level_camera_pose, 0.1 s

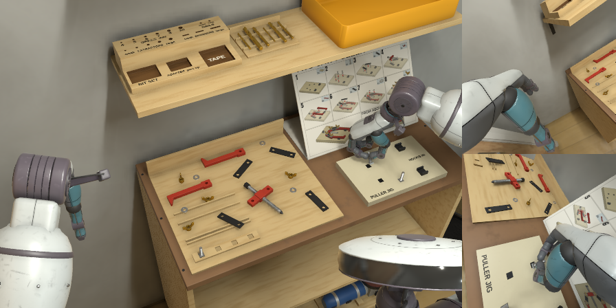R 391 1144 1080, 24 97 -8, -88 25 40, 0, tips 24 45 133, 28 67 135, 9 55 81. L -358 878 694, 0 100 0, 40 0 -92, 119, tips 22 14 152, 30 -130 154, 6 -130 154. Base. Camera 1195, -1 72 69, 100 2 0
R598786520524597492412525540000t500500500i500500500m500500500 L411719423500600500540500408119t500500500i500500500m500500500 B500500500

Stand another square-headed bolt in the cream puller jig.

R598788520524597492411526537000t500504498i501497499 L411720424
